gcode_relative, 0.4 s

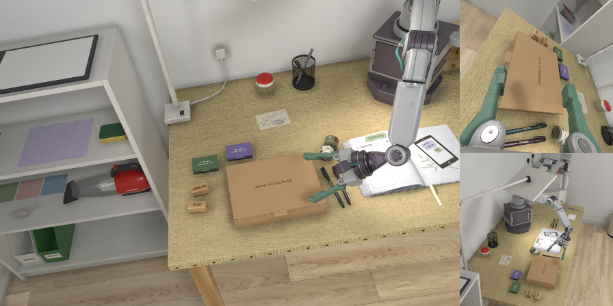R 589 3 119, 43 -77 -47, -71 -61 35, 100. Camera 1147 333 949, -45 -50 -74, -63 77 -13

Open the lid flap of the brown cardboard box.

G91 G1 X2.8 Y-1.0 Z-4.3 A-0.2 B0.8 C1.6 S100.0
